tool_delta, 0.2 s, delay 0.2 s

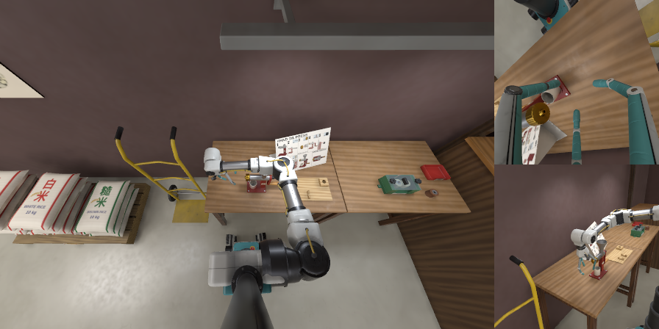R -106 1016 454, 27 96 0, -46 13 88, 77, tips 0 -45 199, 39 22 200, -39 23 199. Base. Camera 1166, 0 88 48, 100 0 0

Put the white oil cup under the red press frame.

R501501495500500500501t500500500i500500500m499500500 B500500500
